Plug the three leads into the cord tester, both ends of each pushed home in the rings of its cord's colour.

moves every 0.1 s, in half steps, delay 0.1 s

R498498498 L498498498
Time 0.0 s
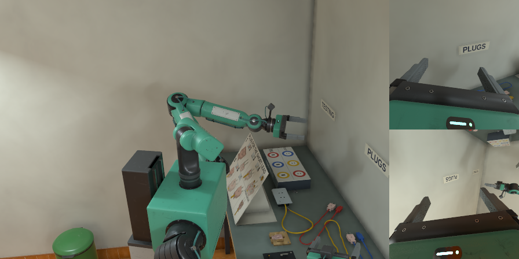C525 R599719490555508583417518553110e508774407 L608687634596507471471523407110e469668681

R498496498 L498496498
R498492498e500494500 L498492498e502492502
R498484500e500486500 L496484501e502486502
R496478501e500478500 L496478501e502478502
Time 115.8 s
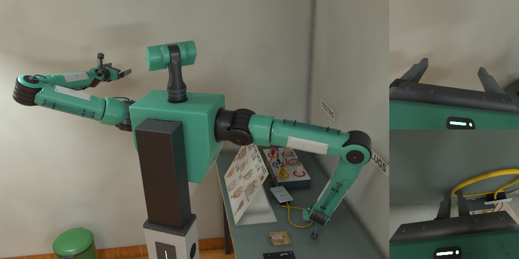C525 R618790615513563577401500516012e629668549 L397633738541507591588523459110e333614606

R500508500498500500497
hold
R502508502498500500497
hold
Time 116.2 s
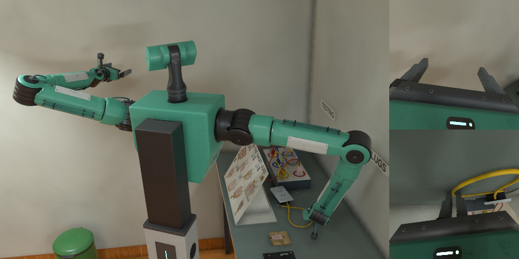C525 R617790615513563577401500516005e629668549 L397633738541507591588523459110e333614606

hold
hold
R502508502498500500497
hold
R502508500498502500500
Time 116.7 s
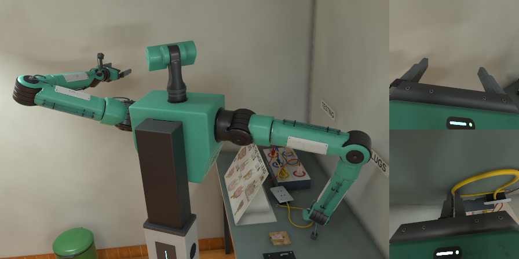C525 R617790615513563577401500516004e629668549 L397633738541507591588523459110e333614606

R499502494498508500506
R496496484498514500500
R490494474496522501500
R486492466498530500500
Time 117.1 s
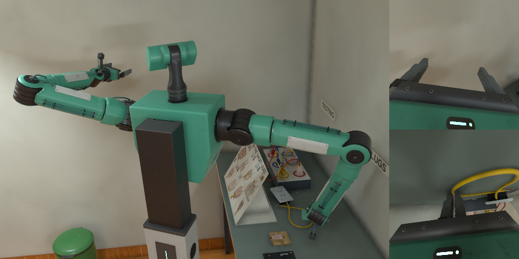C525 R617790614516563576402500521005e629668549 L397633738541507591588523459110e333614606

R481492461500536500500
R481494459500536500500
R482500457500536500500
R482502459500538500500
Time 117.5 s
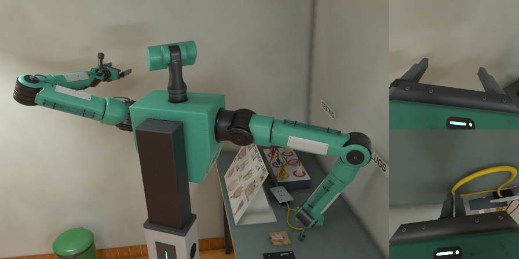C525 R614789606534564569410500544005e629670549 L397633738541507591588523459110e333614606

R481504459500536500500
R483504461500534500500e499532515
R486504466500528500500
R489504478500520500500
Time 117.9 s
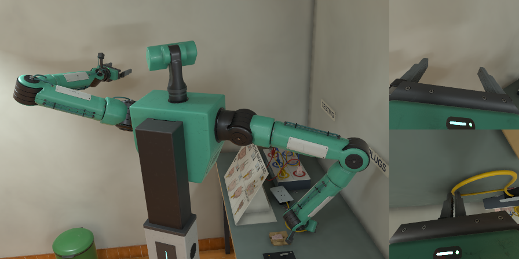C525 R610790597551564557425499567005e629676551 L397633738541507591588523459110e333614606

R493504487500510500500
hold
R500500498
hold
R500500498500500500540
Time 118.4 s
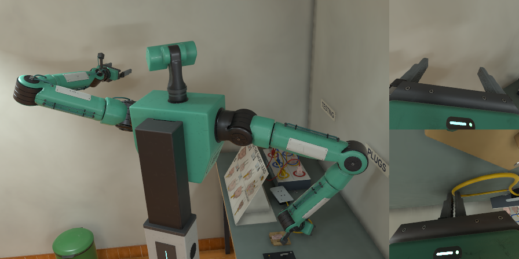C525 R609790594556564553432500573005e628679552 L397633738541507591588523459110e333614606

R500500498500500500540
R500500498498500500540
R502500498498500500532
hold
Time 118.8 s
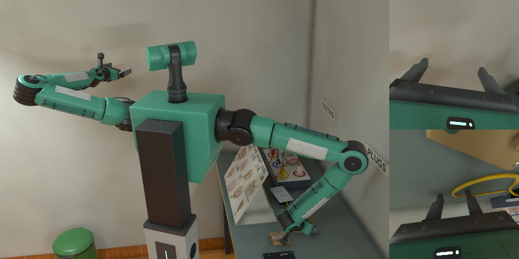C525 R608790594556564552432500573057e628679552 L397633738541507591588523459110e333614606

hold
R502498500
R500486500502496500500
R498472502502492500500
R500454500502488498500
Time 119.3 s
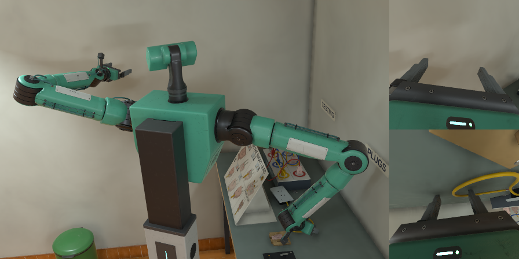C525 R609789594555564553431500572060e629677551 L397633738541507591588523459110e333614606

R502440500502482498500
R509428494502476500500
R516422490502474500500
R522422487503474497500
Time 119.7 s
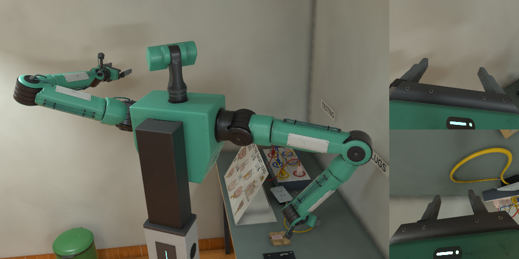C525 R610777594549563560422500563060e628663546 L397633738541507591588523459110e333614606

R522426487503474497500
R518438490502480500500
R512456491502486500500
R505476495
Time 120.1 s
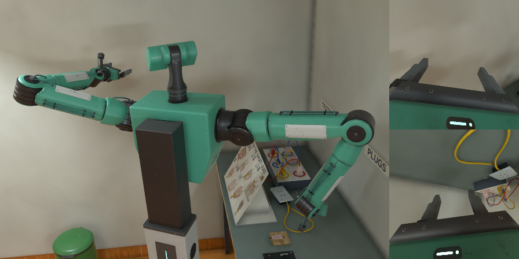C525 R614762591538562569413500548060e624642539 L397633738541507591588523459110e333614606

hold
R500500500500500500500
hold
hold
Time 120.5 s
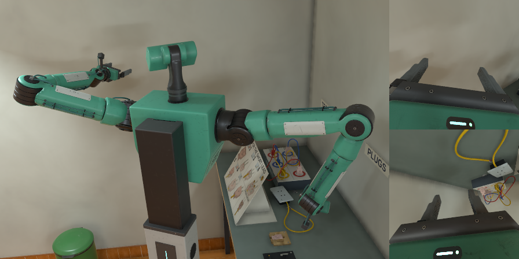C525 R615759591536561570411500546060e623638538 L397633738541507591588523459110e333614606

hold
hold
hold
hold
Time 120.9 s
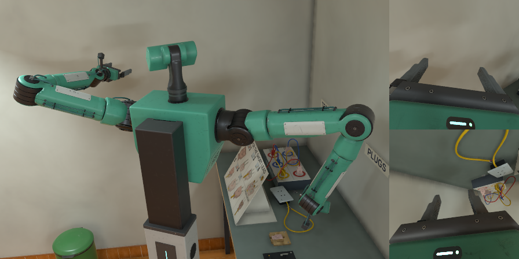C525 R615759591536561570411500546060e623638538 L397633738541507591588523459110e333614606

R500498500
hold
hold
hold
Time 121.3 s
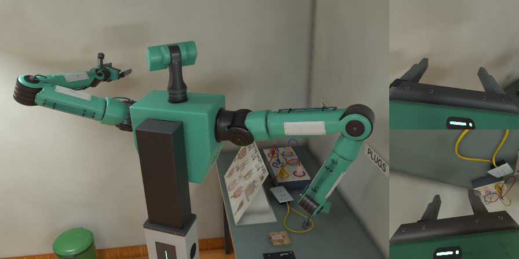C525 R615759591536561570411500546060e623638538 L397633738541507591588523459110e333614606

done
